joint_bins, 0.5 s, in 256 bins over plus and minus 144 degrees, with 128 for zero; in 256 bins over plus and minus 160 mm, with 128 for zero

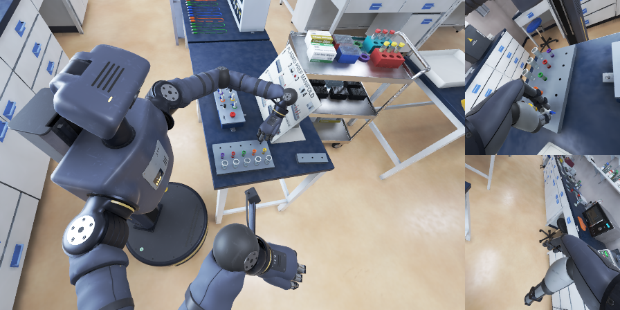R joints 105 53 -70 118 79 -98 62, 485 -201 1109, 0 0 -100, 100 0 0, 96, tips 15 -12 123, 21 106 124, 4 106 125, -13 107 122, -28 104 102. L joints 55 60 -49 85 110 -102 -93, 461 340 866, 0 0 -100, 46 89 0, 5, tips 15 -35 124, 24 -53 125, 7 -56 125, -10 -40 60, -21 -40 55. Torso joints 615. Base. Camera 349 -263 1663, -1 51 -86, 98 17 9

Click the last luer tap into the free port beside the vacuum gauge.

128 128 128 128 128 128 128 255 128 128 128 128 128 128 128 128 128 128 128 128 128 128 128 120 146 133 135 138 137 135 0 128 128 128 128 128 128 127 129 128 128 128 127 127 128 126 128 128 128 128
